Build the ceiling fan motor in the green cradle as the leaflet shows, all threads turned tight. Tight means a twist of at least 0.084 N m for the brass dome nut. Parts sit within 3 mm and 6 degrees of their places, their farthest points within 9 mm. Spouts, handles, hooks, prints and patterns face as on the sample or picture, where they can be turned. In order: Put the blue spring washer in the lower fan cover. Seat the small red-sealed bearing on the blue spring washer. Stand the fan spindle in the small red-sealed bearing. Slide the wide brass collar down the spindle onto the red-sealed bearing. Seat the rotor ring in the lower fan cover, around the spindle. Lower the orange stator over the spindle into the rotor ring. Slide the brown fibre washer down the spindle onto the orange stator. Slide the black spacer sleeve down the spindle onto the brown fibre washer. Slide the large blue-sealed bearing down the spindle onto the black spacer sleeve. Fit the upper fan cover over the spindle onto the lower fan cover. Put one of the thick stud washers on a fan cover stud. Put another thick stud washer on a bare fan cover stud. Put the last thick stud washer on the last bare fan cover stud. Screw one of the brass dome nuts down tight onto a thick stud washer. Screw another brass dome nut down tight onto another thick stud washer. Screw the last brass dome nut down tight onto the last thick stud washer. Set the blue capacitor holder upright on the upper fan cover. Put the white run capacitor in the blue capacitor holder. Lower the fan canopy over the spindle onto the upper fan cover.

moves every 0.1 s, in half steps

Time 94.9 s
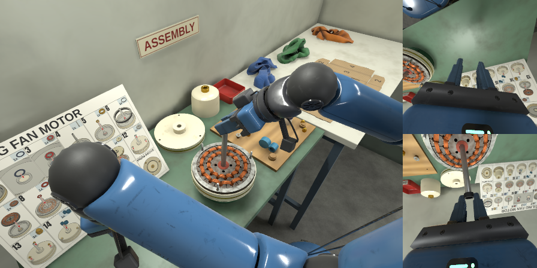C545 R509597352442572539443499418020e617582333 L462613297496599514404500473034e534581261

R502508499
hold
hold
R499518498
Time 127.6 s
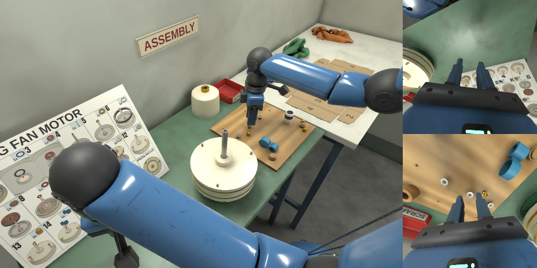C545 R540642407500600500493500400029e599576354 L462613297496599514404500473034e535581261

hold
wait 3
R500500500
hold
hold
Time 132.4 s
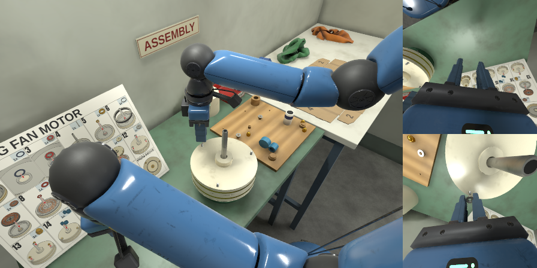C545 R496620365500600500493500400016e573566346 L462613297496599514404500473034e535581261

R501534497500502500500
R502532499
R502524499
R502520499
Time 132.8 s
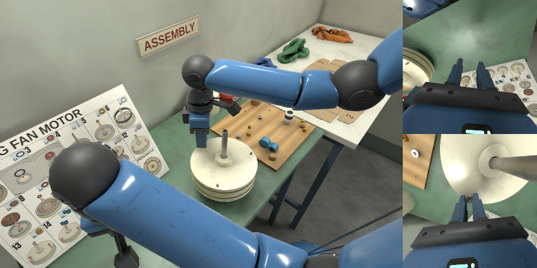C545 R496626365500600500492500400016e573566346 L462613297496599514404500473034e535581261

R500518500
R500510500
hold
hold
R500500500500500500510
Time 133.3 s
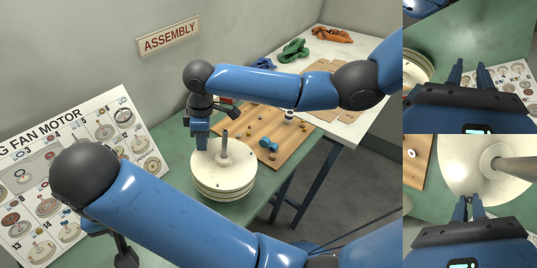C545 R496629365500600500492500400016e573566346 L462613297496599514404500473034e535581261

hold
hold
hold
R501490502
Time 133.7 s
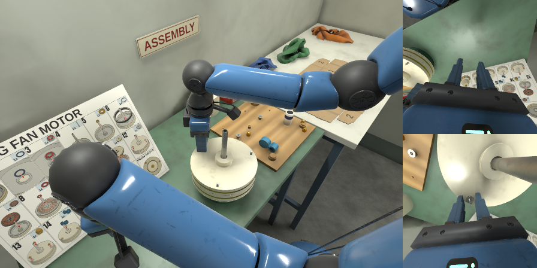C545 R496629365500600500492500400026e573566346 L462613297496599514404500473034e535581261

R503472501
R516464513500500500503
R535470536
R556482558
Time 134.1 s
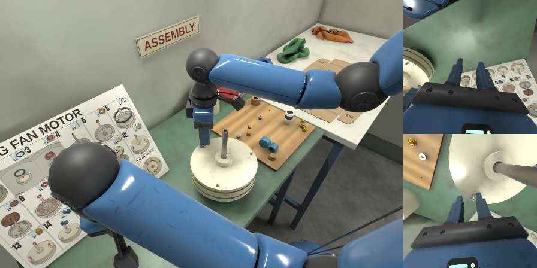C545 R500622369500600500492500400029e576568347 L462613297496599514404500473034e534581261

R569494570
R574504577
R576514576
R575520574
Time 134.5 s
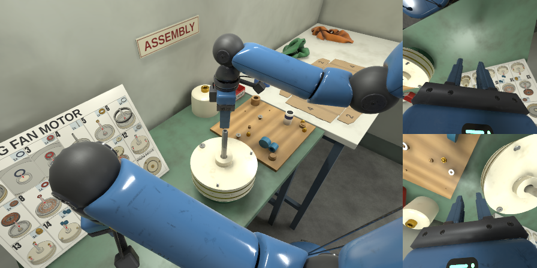C545 R516623385500600499492499400029e587573351 L462613297496599514404500473034e534581261

R574526572
R574530571
R573534569
R573534569
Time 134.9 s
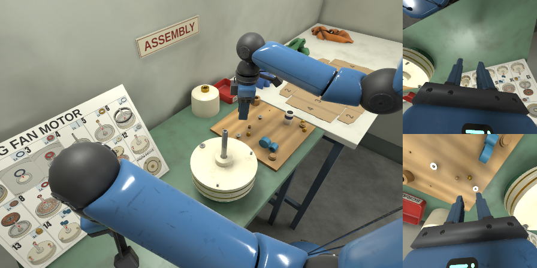C545 R532630401500600499492499400029e596576353 L462613297496599514404500473034e534581261

R575536568
R571536565
R564536561
R549534546
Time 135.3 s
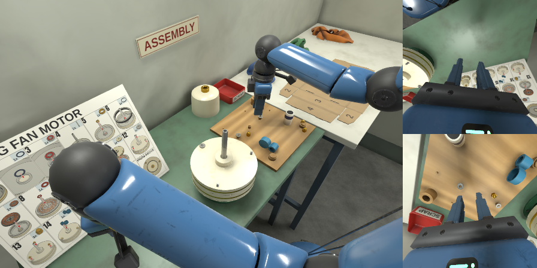C545 R548638415500600499492499400029e602576357 L462613297496599514404500473034e535581261

R526528524
R510520509
hold
hold
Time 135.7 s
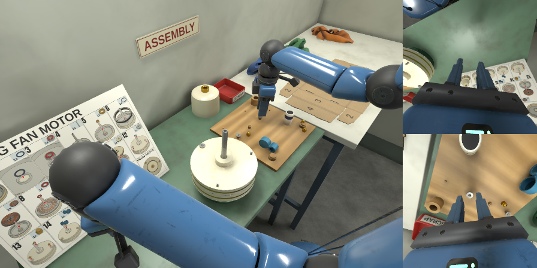C545 R551643419500600500492500400029e602576358 L462613297496599514404500473034e535581261

hold
hold
hold
R500516500
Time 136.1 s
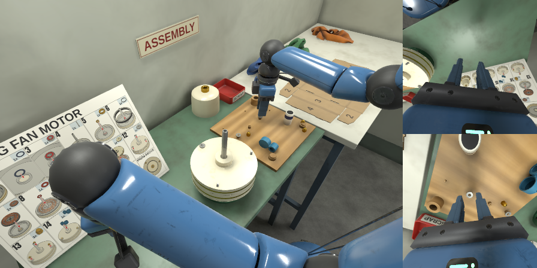C545 R551643419500600500492500400029e602576358 L462613297496599514404500473034e535581261

R500530500
R500528500
R500520500
R500510500
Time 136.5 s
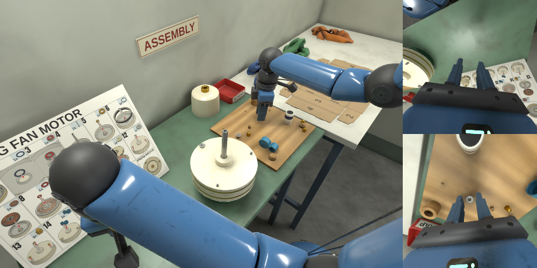C545 R551649419500600500492500400029e602576359 L462613297496599514404500473034e535581261

hold
R500500500
R500500500500498500470
hold
hold
